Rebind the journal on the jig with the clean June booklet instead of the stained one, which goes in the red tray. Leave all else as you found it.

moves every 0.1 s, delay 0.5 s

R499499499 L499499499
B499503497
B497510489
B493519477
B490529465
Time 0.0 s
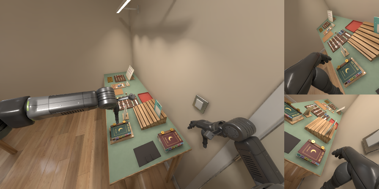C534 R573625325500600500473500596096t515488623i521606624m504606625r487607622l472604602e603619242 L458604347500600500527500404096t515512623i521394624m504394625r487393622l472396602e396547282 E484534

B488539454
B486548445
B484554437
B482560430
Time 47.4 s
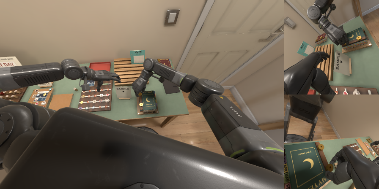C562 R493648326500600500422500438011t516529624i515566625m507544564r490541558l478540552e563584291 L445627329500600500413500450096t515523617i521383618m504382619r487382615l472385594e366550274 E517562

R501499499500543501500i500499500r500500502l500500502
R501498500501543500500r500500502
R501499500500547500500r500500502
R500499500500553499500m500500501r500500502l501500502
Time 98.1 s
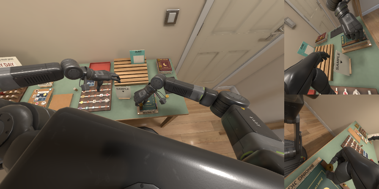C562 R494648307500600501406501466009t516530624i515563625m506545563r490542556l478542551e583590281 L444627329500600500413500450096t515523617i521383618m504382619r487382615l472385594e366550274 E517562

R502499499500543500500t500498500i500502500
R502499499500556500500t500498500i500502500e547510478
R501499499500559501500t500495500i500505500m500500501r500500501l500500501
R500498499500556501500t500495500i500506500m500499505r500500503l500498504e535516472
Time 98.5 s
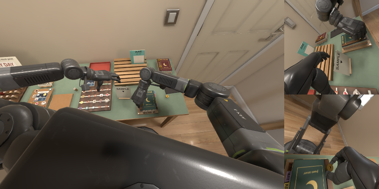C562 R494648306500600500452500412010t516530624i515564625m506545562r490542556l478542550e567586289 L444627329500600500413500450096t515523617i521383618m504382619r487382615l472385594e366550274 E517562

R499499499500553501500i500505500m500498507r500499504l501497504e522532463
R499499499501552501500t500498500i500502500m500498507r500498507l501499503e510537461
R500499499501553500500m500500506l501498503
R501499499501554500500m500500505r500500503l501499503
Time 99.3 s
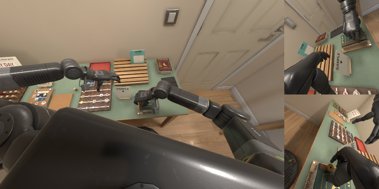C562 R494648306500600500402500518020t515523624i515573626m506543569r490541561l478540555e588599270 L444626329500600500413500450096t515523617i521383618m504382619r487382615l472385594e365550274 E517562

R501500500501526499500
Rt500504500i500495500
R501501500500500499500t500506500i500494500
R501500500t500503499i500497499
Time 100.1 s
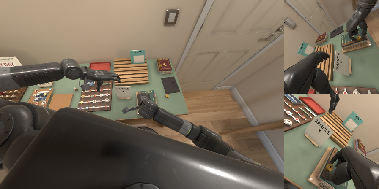C562 R494648307500600500485499599014t516526625i515567626m507543574r490540566l479539560e570620252 L444626329500600500413500450096t515523617i521383618m504382619r487382615l472385594e366550274 E517562

R502499500499450500500m500500497r500500497l501501497e543470524
R502499500499443500500m500500497
R502499500500443501500m500500497r500500497l500500498
R501499499500445501500m500500497l500500498
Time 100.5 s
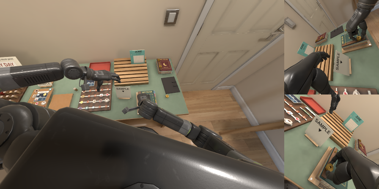C562 R494648306500600500483500598009t515530624i515564625m507544572r490540564l478539558e570620252 L444626329500600500413500450096t515523617i521383618m504382619r487382615l472385594e366550274 E517562

R501499500499448501500m500500497r500501497l500500498
R501499500499449500500
R501499500499449500500m500500497r500501498l500501498
R501499499499447500500
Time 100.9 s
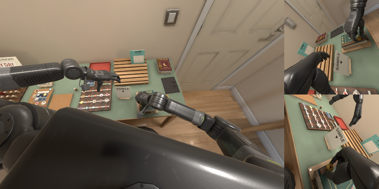C562 R494648307501600500424501565008t516530624i515564625m507544569r490540561l479540555e583610260 L444626329500600500413500450096t515523617i521383618m504382619r487382615l472385594e365550274 E517562

R501499499499444501500
R501499499500442501500m500501499r500501499l500501499
R501499499500443501500t500508498i501492498
R501498499500460500500t500503499i500496499
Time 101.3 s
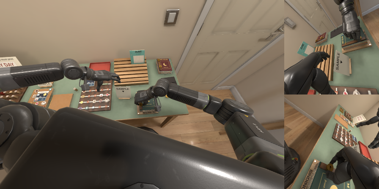C562 R494648306501600500400501496008t516531624i515564625m507544565r490541558l479540553e588595275 L444627329500600500413500450096t515523617i521383618m504382619r487382615l472385594e366550274 E517562

Rt500499500i500501500m500499501r500499501l500499501
R502498499500515500500t500499500i500501500
R502498499500541500500t500499500i500502500
R502499499500555500500t500498500i500502500
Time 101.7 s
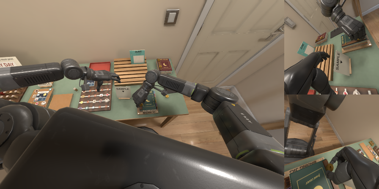C562 R494648306500600500433500426009t515531624i515564625m507544563r490542557l478542551e574589285 L444627329500600500413500450096t515523617i521383618m504382619r487382615l472385594e366550274 E517562

R501499499501558500500t500495500i500504500e544509476
R500498499501556501500t500494500i500506500m500500505r500499504l500500502e537511474
R499498499500552501500m500500506l501499503
R499499499500550501500i500502500m499500506e517520473
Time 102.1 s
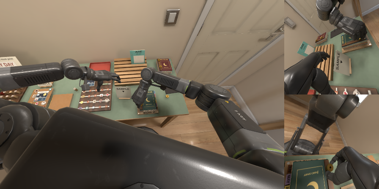C562 R495648306500600500440500420011t515529624i515566625m507544564r490541557l478541552e568587288 L445627329500600500413500450096t515523617i521383618m504382619r487382615l472385594e366550274 E517562

R500499499500549500500m499500506r500501504l501498503
R501499499500551500500l501498503
R501499500501555500500r500501503
R501500500501557500500r500500502l500500502
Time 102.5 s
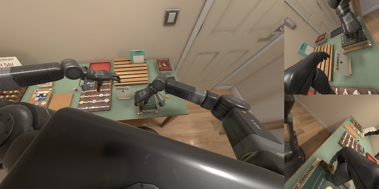C562 R494648306501600500401501488019t515524624i515571625m507543566r490540559l478541553e585592278 L444627329500600500413500450096t515523617i521383618m504382619r487382615l472385594e365550274 E517562

R500500500501559500500
R500500500501554500500t500502500i500498500r500499501l500501502
R500500499500534499500t500504500i500492500
R501501500i500490500
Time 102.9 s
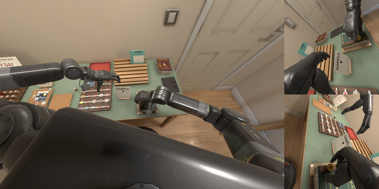C562 R494647306500600499417501556021t515522624i515573625m506543573r490541564l479538557e588602267 L444627329500600500413500450096t515523617i521383618m504382619r487382615l472385594e365550274 E517562

Ri500495500
Rt500502501i500496500m500500501
Rt500502501i500501500
R501499499500500500500t500503500
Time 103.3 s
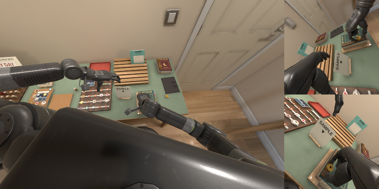C562 R494648307499600500474500596020t515523624i515572625m506543573r491540565l479539559e574618255 L444627329500600500413500450096t515523617i521383618m504382619r487382615l472385594e366550275 E517562

Rt500502499i500497499
Rt500506498i501491498m500500498r500500499l500500499
R501500500t500509498i501487497m500500497r500500497l501500497
Rt501510498i502488497m500500497
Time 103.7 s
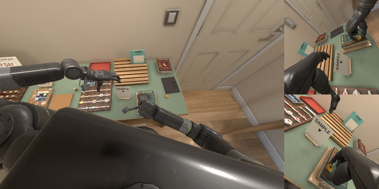C562 R494648307500600500484500599013t515526624i515565625m506543574r491540566l479539560e570619254 L444627329500600500413500450096t515523617i521383618m504382619r487382615l472385594e366550274 E517562

Rm500500497r500500497l501500497
Rt501510497m500500497r500500497l500500497
Ri501489497m500500497
R501500500500495500500m500500497r499500497l500500498
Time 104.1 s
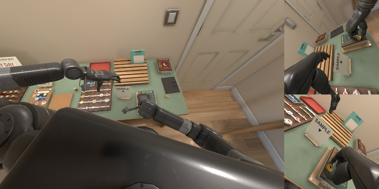C562 R494648306500600500484500599009t516529624i515564625m506543573r491540565l479539559e570619254 L444627329500600500413500450096t515523617i521383618m504382619r487382615l472385594e366550275 E517562

R501500500500474500500m500500497r499500497l500501498
R501500500500454500500e541474520
R502500500500444500500t500509498m500500497r500501498l500501498
R502500500499443501500
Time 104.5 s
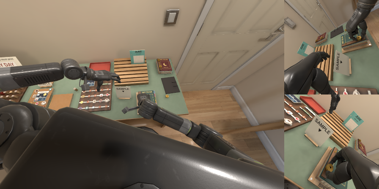C562 R494648307500600500484500599008t516530624i516563625m506543569r491540561l479539555e570619254 L444627329500600500413500450096t515523617i521383618m504382619r487382615l472385594e366550275 E517562

R501499499499445501500
R501499500499447501500m500501498r500501499l500501499
R501499500499449501500
R502499500499451501500
